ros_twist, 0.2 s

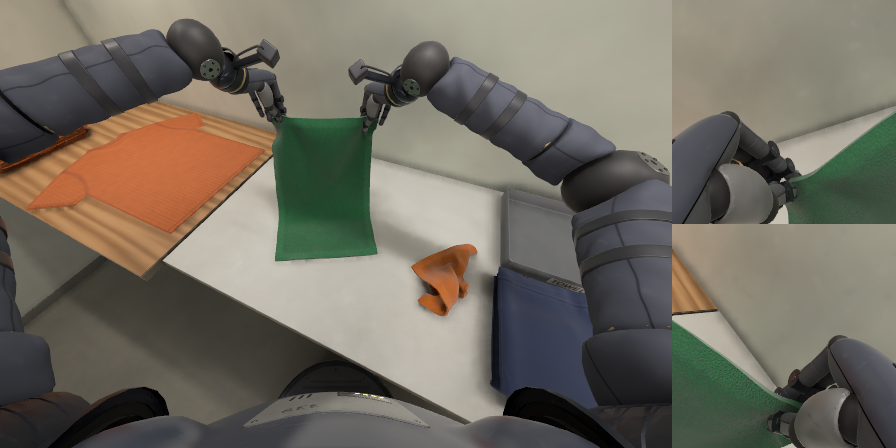R 674 -72 276, 18 20 -96, 97 14 21, 0, tips 14 40 125, 22 51 126, 5 51 127, -12 47 122, -28 49 110. L 667 138 301, 18 -20 -96, -97 15 -21, 0, tips 15 -47 123, 22 -56 127, 5 -48 122, -12 -47 121, -28 -49 109. Base. Head 0 52. Camera 126 0 567, 62 0 -78, 0 -100 0

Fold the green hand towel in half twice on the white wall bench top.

right_twist: {linear: {x: 0.078, y: 0.000, z: -0.091}, angular: {x: 0.00, y: 0.06, z: 0.00}}
right_gripper: {position: 0.000}
right_thumb: {thumb_x: 0.000, thumb_y: 0.000, thumb_z: 0.000}
right_index: {index_x: 0.000, index_y: 0.000, index_z: 0.000}
right_middle: {middle_x: 0.000, middle_y: 0.000, middle_z: 0.000}
right_ring: {ring_x: 0.000, ring_y: 0.000, ring_z: 0.000}
right_little: {little_x: 0.000, little_y: 0.000, little_z: 0.000}
left_twist: {linear: {x: 0.083, y: 0.000, z: -0.090}, angular: {x: 0.00, y: 0.06, z: 0.04}}
left_gripper: {position: 0.000}
left_thumb: {thumb_x: 0.000, thumb_y: 0.000, thumb_z: 0.000}
left_index: {index_x: 0.000, index_y: 0.000, index_z: 0.000}
left_middle: {middle_x: 0.000, middle_y: 0.000, middle_z: 0.000}
left_ring: {ring_x: 0.000, ring_y: 0.000, ring_z: 0.000}
left_little: {little_x: 0.000, little_y: 0.000, little_z: 0.000}
cmd_vel: {linear: {x: 0.000, y: 0.000}, angular: {z: 0.00}}
head: {pan: 0.00, tilt: 0.00}
